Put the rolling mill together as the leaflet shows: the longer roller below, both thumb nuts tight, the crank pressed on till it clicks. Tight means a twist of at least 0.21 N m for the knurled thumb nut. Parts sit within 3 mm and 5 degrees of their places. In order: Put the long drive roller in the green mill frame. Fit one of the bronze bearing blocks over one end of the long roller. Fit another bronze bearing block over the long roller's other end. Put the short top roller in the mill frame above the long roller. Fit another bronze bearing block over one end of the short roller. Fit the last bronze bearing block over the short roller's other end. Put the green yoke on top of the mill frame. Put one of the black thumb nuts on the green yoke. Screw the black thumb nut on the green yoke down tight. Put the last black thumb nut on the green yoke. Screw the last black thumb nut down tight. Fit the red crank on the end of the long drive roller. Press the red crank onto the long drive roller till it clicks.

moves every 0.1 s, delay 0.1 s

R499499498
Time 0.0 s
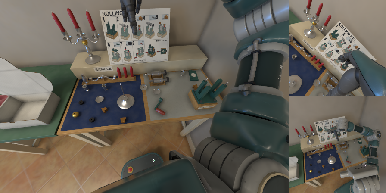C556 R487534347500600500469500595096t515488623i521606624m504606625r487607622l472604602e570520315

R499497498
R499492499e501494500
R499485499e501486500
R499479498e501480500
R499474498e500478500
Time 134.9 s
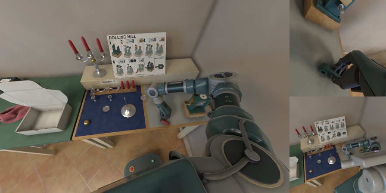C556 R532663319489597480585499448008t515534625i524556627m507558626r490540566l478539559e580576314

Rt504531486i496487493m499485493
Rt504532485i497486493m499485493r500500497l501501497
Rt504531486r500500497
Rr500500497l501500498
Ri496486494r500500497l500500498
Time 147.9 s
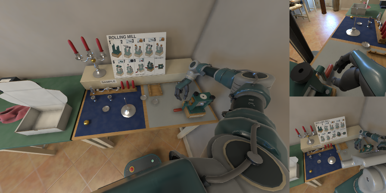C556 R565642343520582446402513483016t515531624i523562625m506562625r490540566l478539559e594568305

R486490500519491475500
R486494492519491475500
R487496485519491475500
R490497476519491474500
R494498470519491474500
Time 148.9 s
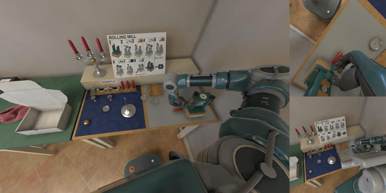C556 R562637330586550508451587494016t515531624i523562625m506562625r490540566l478539559e600559302

hold
hold
hold
R504499500
R509499500499499500500
R510499500
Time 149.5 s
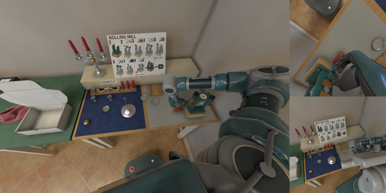C556 R563637329588547510453588495016t515531624i523562625m506562625r490540566l478539559e600559301

R508499500
R507499500
R508499500
R508500500
R508500500
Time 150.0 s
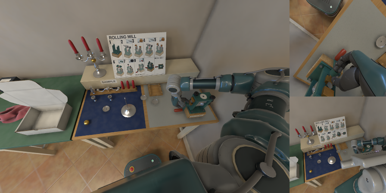C556 R567637329587547511453588493016t515531624i523562625m507563625r490540566l478539559e603559298

R508500500m500498501
Ri500500501
Rm499497501
hold
R506502500i500499500m499496500
R498502499
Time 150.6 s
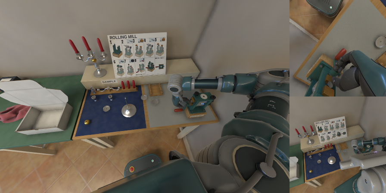C556 R568637330587548511452587493017t515531624i523563626m506564625r490540566l478539559e604559297

R489501498t500497500i501502500m499499500
R480497497t500492500i501509500m500507501
R473490495t500486500i500514500m500515500
R470478495t500486500i500515500m501516500
R470469495500499501500t500490500
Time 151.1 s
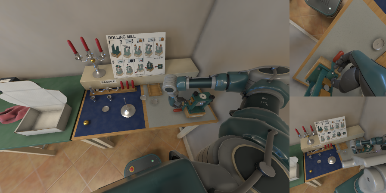C556 R559635328588547510453588493035t515522625i524572626m506572626r490540566l478539559e597559304

R473465495e490487511
R477467495
R482475496
R488483497
R494491498
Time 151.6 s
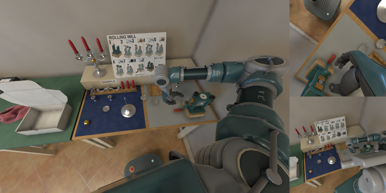C556 R548620327587548511452588493050t515515624i524579626m507579626r490540566l478539559e593555308

hold
hold
hold
hold
hold
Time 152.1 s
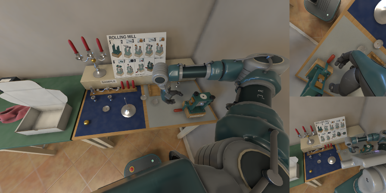C556 R546618327587548511452588493050t515515624i524579626m507579626r490540566l478539559e592554309

R499500499
hold
hold
hold
hold
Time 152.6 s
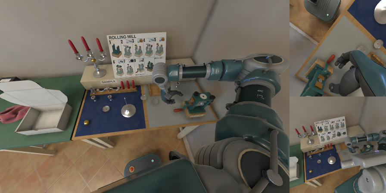C556 R546618327587548511453588493050t515515624i524579626m507579626r490540566l478539559e592554309

done
